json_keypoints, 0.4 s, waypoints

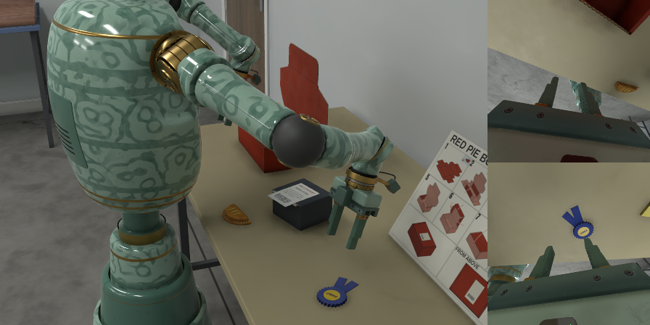R 291 -453 895, -33 0 -94, 0 -100 0, 58. L 362 190 947, -35 2 -94, -2 -100 -1, 40. Base. Camera -484 -1364 1638, 46 78 -43, 86 -51 -2
{"right": {"points": [330.9, -453.2, 1008.7, 291.3, -414.4, 895.3, 291.0, -492.4, 895.5]}, "left": {"points": [403.1, 187.7, 1059.9, 361.0, 159.8, 947.0, 362.3, 219.5, 947.6]}, "base": [0.0, 0.0, 0.000]}

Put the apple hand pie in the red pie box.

{"right": {"points": [332.5, -452.0, 1009.2, 292.4, -413.5, 895.9, 291.6, -491.5, 896.5]}, "left": {"points": [403.1, 188.9, 1059.6, 361.1, 161.0, 946.7, 362.4, 220.7, 947.2]}, "base": [-4.3, -25.4, 0.022]}
